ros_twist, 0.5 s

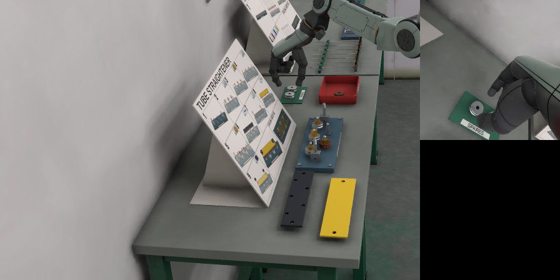R 710 -287 905, 0 0 -100, 99 17 0, 24, tips 19 26 149, 20 87 150, 8 52 90, -13 48 79. Base. Camera 35 1573 1749, 41 -79 -46, -91 -41 -11

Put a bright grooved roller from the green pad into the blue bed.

twist: {linear: {x: -0.004, y: 0.010, z: -0.036}, angular: {x: 0.00, y: 0.00, z: 0.00}}
gripper: {position: 0.024}
thumb: {thumb_x: 0.000, thumb_y: 0.000, thumb_z: 0.000}
index: {index_x: 0.000, index_y: 0.000, index_z: 0.000}
middle: {middle_x: 0.000, middle_y: 0.000, middle_z: 0.000}
ring: {ring_x: 0.000, ring_y: 0.000, ring_z: 0.000}
cmd_vel: {linear: {x: 0.000, y: 0.000}, angular: {z: 0.000}}
